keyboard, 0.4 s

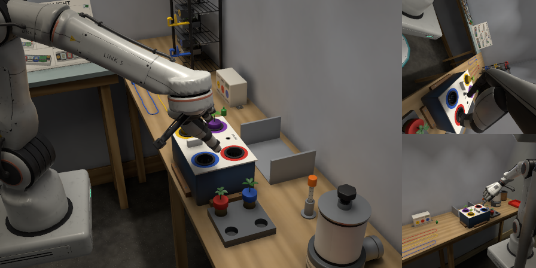R -6 602 953, 44 84 30, -52 -2 85, 31, tips 21 30 177, 22 103 179, 9 62 105, -14 57 94, -30 55 84. Base. Camera 800, -2 52 85, 100 3 0

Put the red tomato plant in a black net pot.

> d22 f42 s65 q3 l1
